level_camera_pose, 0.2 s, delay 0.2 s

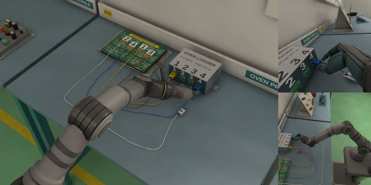R 146 919 821, 50 58 65, 79 0 -61, 9, tips 13 24 104, 13 54 105, 5 37 62. Base. Camera 965, -4 75 66, 100 5 0
R536730455550558565579500439009t500500500i500500500m500500500 B500500500

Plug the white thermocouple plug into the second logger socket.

R526725443554558561575500434016t500495500i500505500
